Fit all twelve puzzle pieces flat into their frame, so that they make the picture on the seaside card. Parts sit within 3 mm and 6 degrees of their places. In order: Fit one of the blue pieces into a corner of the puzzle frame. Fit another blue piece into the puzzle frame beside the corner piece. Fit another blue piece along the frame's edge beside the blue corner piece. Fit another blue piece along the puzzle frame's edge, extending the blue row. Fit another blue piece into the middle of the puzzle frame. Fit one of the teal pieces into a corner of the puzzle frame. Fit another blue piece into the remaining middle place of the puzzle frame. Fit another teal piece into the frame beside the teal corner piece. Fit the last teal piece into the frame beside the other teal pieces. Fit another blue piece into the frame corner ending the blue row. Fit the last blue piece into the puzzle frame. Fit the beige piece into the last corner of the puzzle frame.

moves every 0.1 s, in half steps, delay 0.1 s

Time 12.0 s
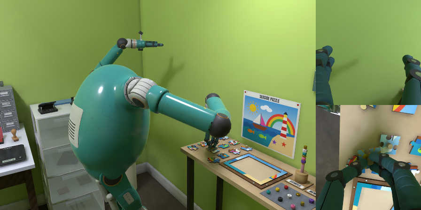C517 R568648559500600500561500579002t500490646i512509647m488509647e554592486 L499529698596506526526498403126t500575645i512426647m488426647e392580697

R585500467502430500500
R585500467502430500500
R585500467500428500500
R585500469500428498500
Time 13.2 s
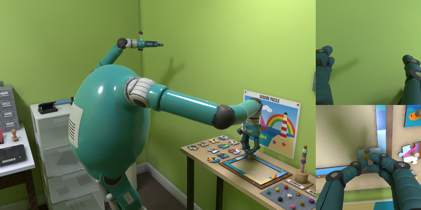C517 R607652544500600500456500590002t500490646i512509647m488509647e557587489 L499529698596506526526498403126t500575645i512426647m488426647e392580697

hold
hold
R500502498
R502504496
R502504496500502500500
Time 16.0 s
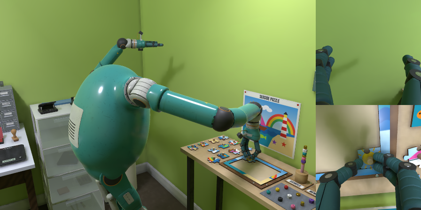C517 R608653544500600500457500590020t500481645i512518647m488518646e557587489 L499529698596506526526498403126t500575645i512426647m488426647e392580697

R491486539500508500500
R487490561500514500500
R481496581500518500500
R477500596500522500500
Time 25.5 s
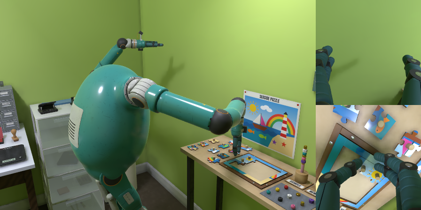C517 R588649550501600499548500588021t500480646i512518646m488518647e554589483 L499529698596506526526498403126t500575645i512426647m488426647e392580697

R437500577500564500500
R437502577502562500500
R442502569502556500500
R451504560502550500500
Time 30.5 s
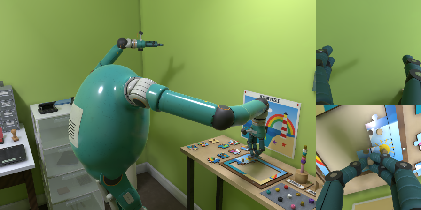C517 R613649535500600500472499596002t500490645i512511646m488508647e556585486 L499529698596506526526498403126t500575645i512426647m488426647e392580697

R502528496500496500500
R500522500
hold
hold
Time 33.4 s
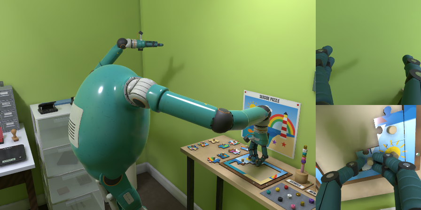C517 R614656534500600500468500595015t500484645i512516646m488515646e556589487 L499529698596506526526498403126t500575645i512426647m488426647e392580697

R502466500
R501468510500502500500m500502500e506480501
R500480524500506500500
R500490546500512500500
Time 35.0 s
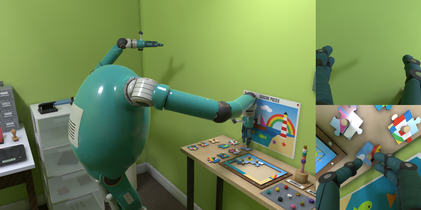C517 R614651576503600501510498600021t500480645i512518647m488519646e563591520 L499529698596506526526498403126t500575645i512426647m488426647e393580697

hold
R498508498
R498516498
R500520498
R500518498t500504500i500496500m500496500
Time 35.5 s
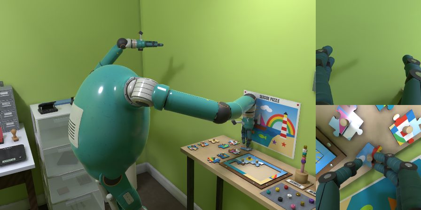C517 R614654576503600502509498600021t500480645i512518647m488519646e562592520 L499529698596506526526498403126t500575645i512426647m488426647e393580697

R500516500500502500500t500501500i500499500m500499500
R500512500t500501500i500499500m500499500
R500506500t500501500i500499500
Rm500499500
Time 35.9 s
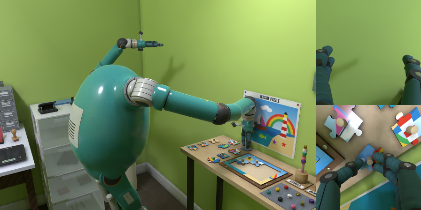C517 R614657576503600501510498599017t500482645i512516647m488517646e562593520 L499529698596506526526498403126t500575645i512426647m488426647e393580697

R500500500t500503500i500497500m500497500
Rt500504500i500495500m500495500
Rt500504500i500495500m500495500
Rt500504500i500495500m500495500
Rt500504500i500495500m500495500
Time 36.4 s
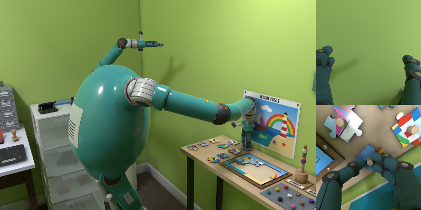C517 R614657576503600502510498599009t500486645i512512647m488513647e562593520 L499529698596506526526498403126t500575645i512426647m488426647e393580697

Rt500504500i500495500m500495500
Rt500505500i500495500m500495500
Rt500501499i500499499m500499499
hold
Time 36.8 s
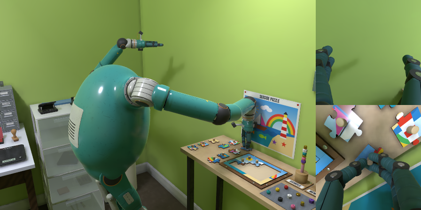C517 R614657576503600502510498599002t500490646i512508647m488509647e562593520 L499529698596506526526498403126t500575645i512426647m488426647e393580697

hold
hold
Rt500501500
hold
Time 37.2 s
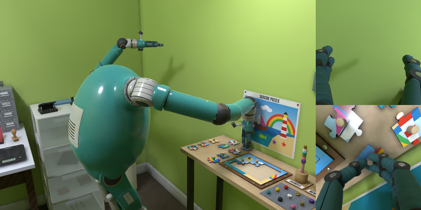C517 R614657576503600502510498599003t500489645i512508646m488509646e562593520 L499529698596506526526498403126t500575645i512426647m488426647e393580697

R500498500
R500490500
R500478498
R499468494500508500500
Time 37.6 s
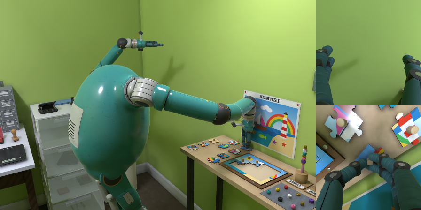C517 R614655576503600502510498599003t500489645i512508646m488509646e562592519 L499529698596506526526498403126t500575645i512426647m488426647e393580697

R497466488500520500500
R500472482500536500500
R502482474500550500500
R505492468500562500500e500494476
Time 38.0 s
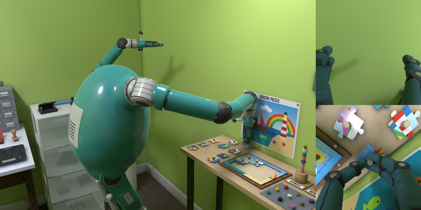C517 R614649573503600501530498595003t500489645i512508646m488509646e562591515 L499529698596506526526498403126t500575645i512426647m488426647e393580697

R505496464500568500500
R503500462500572500500
R503502462500574500500
R503500464500572500500
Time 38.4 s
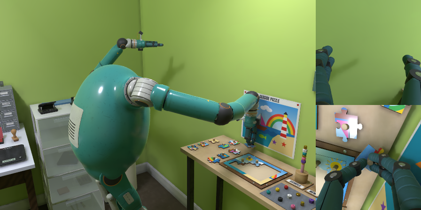C517 R615648566504600500568498573003t500489645i512508646m488509646e562591511 L499529698596506526526498403126t500575645i512426647m488426647e392580697

R503500462500572500500
R503500462500574500500
R503500462498574500500
R505498462498572500500
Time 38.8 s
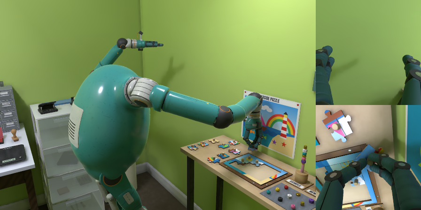C517 R615648557503600498598498520003t500489645i512508646m488509646e560593505 L499529698596506526526498403126t500575645i512426647m488426647e392580697

R505500462500572500500
R503500462500572500500e496500478
R503500462500572500500e496498480
R505500462500574500500
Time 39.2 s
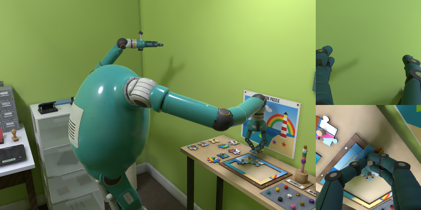C517 R616648550501600497596498473003t500489645i512508646m488509646e560593502 L499529698596506526526498403126t500575645i512426647m488426647e393580697

R505500462500574500500
R503502462498572500500
R505500462498572500500
R505500462500574500500
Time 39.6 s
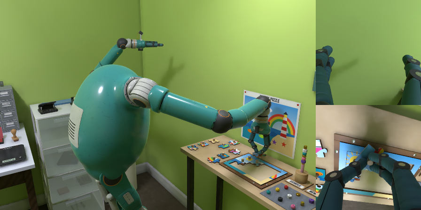C517 R617648541499600496568498426003t500489645i512508646m488509646e558594498 L499529698596506526526498403126t500575645i512426647m488426647e392580697

R505500462500574500500
R506500460498572500500
R506500460498570500500
R505500464500566498500e494498481
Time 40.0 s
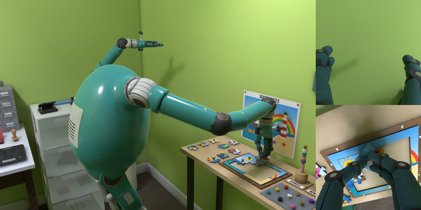C517 R618648532497600497512498401003t500489645i512508646m488509646e556595494 L499529698596506526526498403126t500575645i512426647m488426647e392580697

R505502470500556498500e495498484
R504504478500540500500
R501512486500526502500
R501520494500514500500
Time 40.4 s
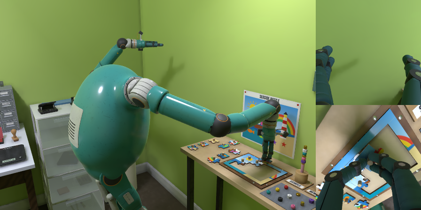C517 R619649526497600499475498403003t500489645i512508646m488509646e555595491 L499530698596506526526498403126t500575645i512426647m488426647e392580697

R500528498
R500520500
hold
hold
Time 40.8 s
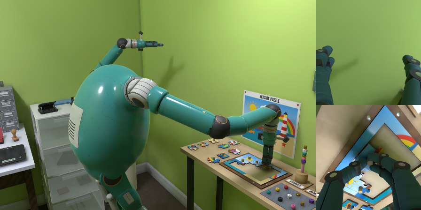C517 R619653525497600499471498404003t500489645i512508646m488509646e555597492 L499529698596506526526498403126t500575645i512426647m488426647e392580697

R500502500502500498500
R500504500502500496500
R500506498502500496500
R500506500
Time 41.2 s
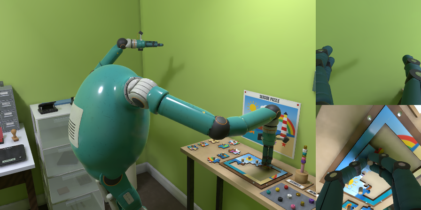C517 R619654525498600500471499404003t500489645i512508646m488509646e554598490 L499529698596506526526498403126t500575645i512426647m488426647e392580697

R500506502
R500508502
R500510500
R500510498
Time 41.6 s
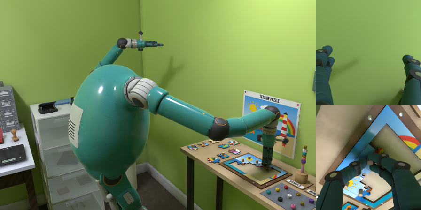C517 R619655526499600500471500404003t500489645i512508646m488509646e554599490 L499529698596506526526498403126t500575645i512426647m488426647e392580697

R500508498
hold
R500502500
hold
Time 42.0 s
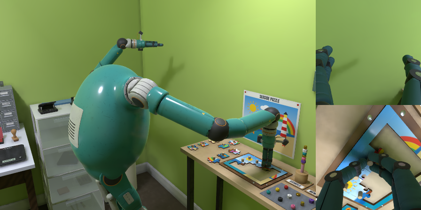C517 R619656525499600500471500404002t500489645i512508646m488509646e554599491 L499529698596506526526498403126t500575645i512426647m488426647e392580697

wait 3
Rt500499500i500501500m500501500
R498500500500502500500t500497500i500505500m500504500
Rt500495500i500507500m500506500
R500500500
Rt500497500
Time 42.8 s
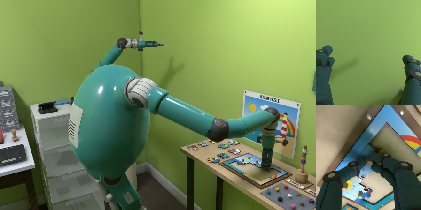C517 R619657525499600500471500404012t500485645i512514646m488514646e553599490 L499529698596506526526498403126t500575645i512426647m488426647e392580697

R500496502t500496500i500505500m500504500
R500482500500498500500t500496500m500504500
R500468500
R495470512500492500500
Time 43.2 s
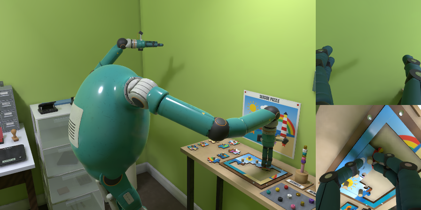C517 R619654525499600500471500404020t500481645i512518646m488518646e554598490 L499529698596506526526498403126t500575645i512426647m488426647e392580697

R486480527500482500500
R474488550500466500500
R464492567500454500500
R454496584500444500500
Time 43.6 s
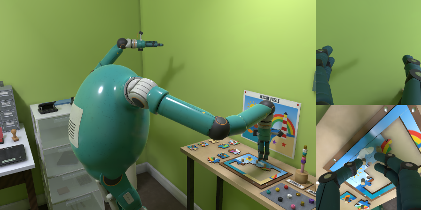C517 R615650533499600500490500401021t500480645i512519646m488519646e554598490 L499529698596506526526498403126t500575645i512426647m488426647e392580697

R448500594500438500500e508506527
R445502598500434500500
R447500596500436500500
R452502586502442500500
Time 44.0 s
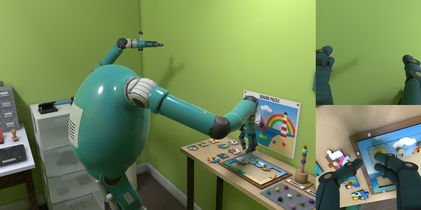C517 R602650556500600499541499409021t500480645i512519646m488519646e556600498 L499529698596506526526498403126t500575645i512426647m488426647e392580697

R459504575502450500500
R469510554500462500500
R481510536500476500500
R490508517502488502500
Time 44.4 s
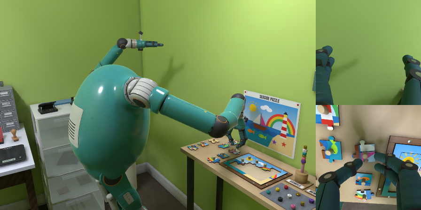C517 R596651568501600499565499424021t500480645i512519646m488519646e557601504 L499529698596506526526498403126t500575645i512426647m488426647e392580697

hold
R500500500500500500500
hold
R500502500
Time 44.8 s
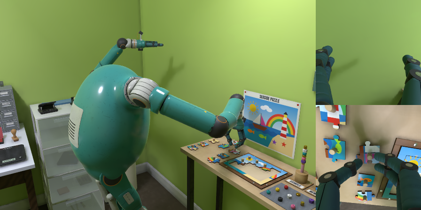C517 R595652569500600500567500426021t500480645i512519646m488519646e557602506 L499529698596506526526498403126t500575645i512426647m488426647e392580697

R500508500
R500516500
R500518500
R500518500t500504500i500497500m500497500
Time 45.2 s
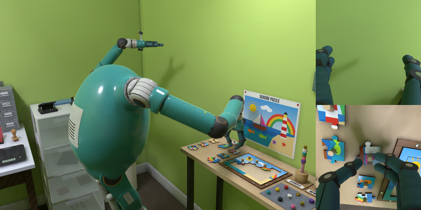C517 R595654570500600500567500426021t500480645i512519646m488519646e556603506 L499529698596506526526498403126t500575645i512426647m488426647e392580697

R500516500t500505500i500496500m500496500
R500512500t500504500
R500506500i500499500m500499500
hold
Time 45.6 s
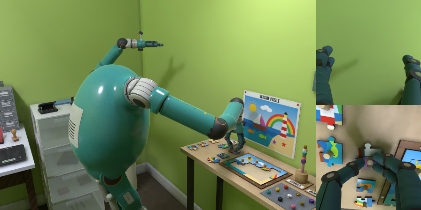C517 R595657569500600500567500426013t500485645i512515646m488515646e556604506 L499529698596506526526498403126t500575645i512426647m488426647e392580697

Rt500501499
hold
Rt500504500i500496500m500496500
hold
Rt500503501
Rt500504500i500496500m500496500
Rt500505500i500496500m500496500
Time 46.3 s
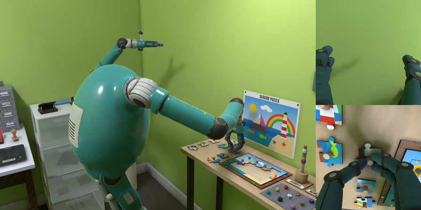C517 R595657569500600500567500426006t500489645i512512646m488512646e556604506 L499529698596506526526498403126t500575645i512426647m488426647e392580697

Rt500505500i500496500m500496500
Rt500499500i500495500m500495500
Ri500495500m500495500
Rt500503499i500499499m500499499
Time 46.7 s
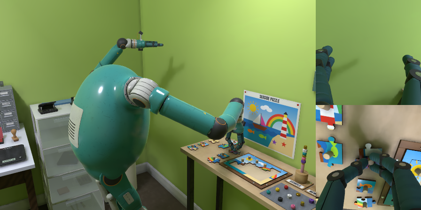C517 R595657570500600500567500426002t500491646i512510647m488510647e556604506 L499529698596506526526498403126t500575645i512426647m488426647e392580697

Ri500500499m500500499
Ri500500499m500500499
hold
hold
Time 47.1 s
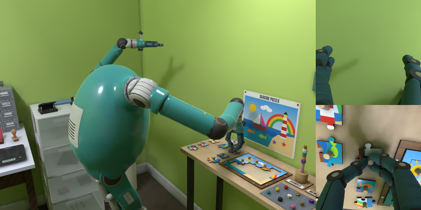C517 R595657570500600500567500426002t500491646i512510647m488510647e556604506 L499529698596506526526498403126t500575645i512426647m488426647e392580697

R500490500
R500478498500498500500
R503466490500492500500
R504464480500482500500
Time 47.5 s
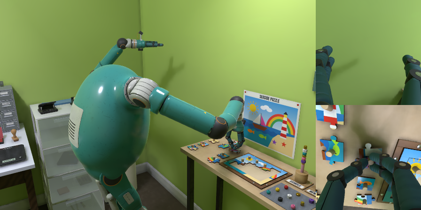C517 R595653569500600500569500428002t500491646i512510647m488510647e556602505 L499529698596506526526498403126t500575645i512426647m488426647e392580697

R507470464500466500500
R508480451500450502500
R510490437500440502500
R512496429500432500500
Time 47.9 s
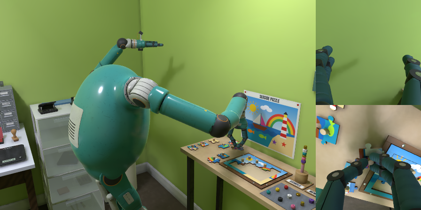C517 R597648559500600500589500455002t500491646i512510647m488510647e556598496 L499529698596506526526498403126t500575645i512426647m488426647e392580697

R512500427502428500500
R512500427502428502500e487468441
R512500427500428500500
R512500427500430500500
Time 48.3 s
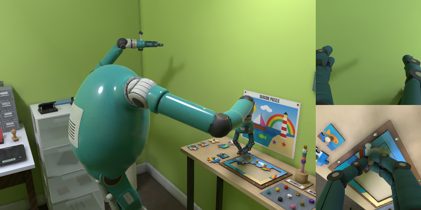C517 R600648542500600500600500507002t500491646i512510647m488510647e553591483 L499529698596506526526498403126t500575645i512426647m488426647e392580697

R512500435500436500500
R511502445500444500500
R508506459500458500500
R506510472500474500500
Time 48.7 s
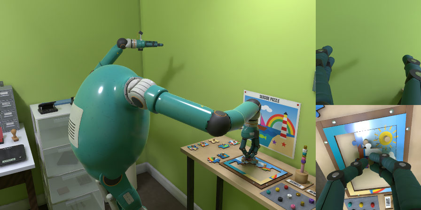C517 R602648531500600500590500544002t500491646i512510647m488510647e551588477 L499529698596506526526498403126t500575645i512426647m488426647e392580697

R503520486500486500500
R500528496
R500522500
hold
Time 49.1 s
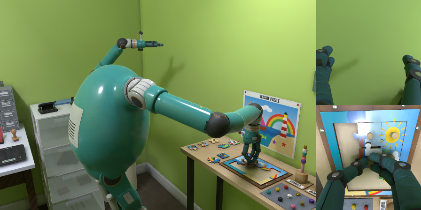C517 R602653528500600500585500552002t500491646i512510647m488510647e549589475 L499529698596506526526498403126t500575645i512426647m488426647e393580697

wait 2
R498502500
R498504500
R500506498
R500506500
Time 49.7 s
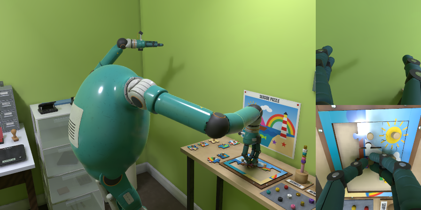C517 R602653528500600500585499552002t500491646i512510647m488510647e549589475 L499529698596506526526498403126t500575645i512426647m488426647e392580697

R500506500
R500508500
R500510500
R500512500
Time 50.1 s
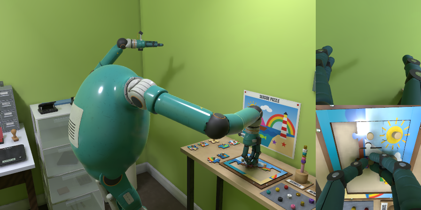C517 R602655528500600500585499552002t500491646i512510647m488510647e549590475 L499529698596506526526498403126t500575645i512426647m488426647e392580697

R500508500
hold
hold
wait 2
Rt500500499i500501500m500501500
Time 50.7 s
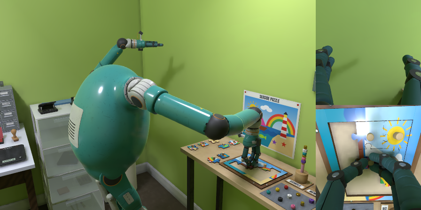C517 R602656528500600501585499552001t500491646i512509647m488509647e549590476 L499529698596506526526498403126t500575645i512426647m488426647e392580697

Rt500496499i500503500m500504500
Rt500493499i500505500m500506500
Rt500493500i500505500
Ri500504500m500504500
R500496500t500496500i500504500m500504500
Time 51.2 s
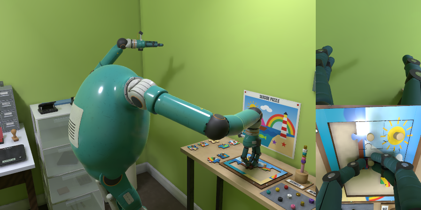C517 R602657528500600500585499552011t500485645i512514647m488514647e549590476 L499529698596506526526498403126t500575645i512426647m488426647e393580697

R500482500t500496500i500504500m500504500
R498466502500502500500
R491468511500508500500
R480480524500518500500
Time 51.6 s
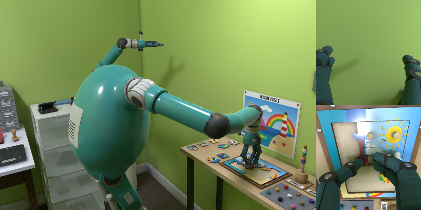C517 R602652529501600501586499551021t500481645i512518647m488519647e549588475 L499529698596506526526498403126t500575645i512426647m488426647e393580697

R464490543500532500500
R451494560500544500500
R439498575500554502500
R433500582498560502500
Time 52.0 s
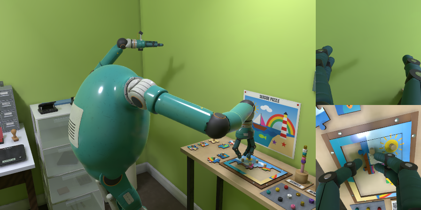C517 R593650539501600501596499526022t500480645i512519647m488519647e550592478 L499529698596506526526498403126t500575645i512426647m488426647e393580697

R435502579498556500500
R444504567500550500500
R459508551502538500500
R473510532500524500500
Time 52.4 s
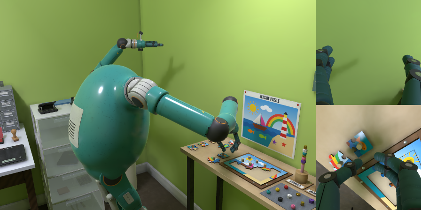C517 R580650555500600500599500487022t500480645i512519647m488519647e552599487 L499529698596506526526498403126t500575645i512426647m488426647e393580697

R487508515500512500500
hold
hold
hold
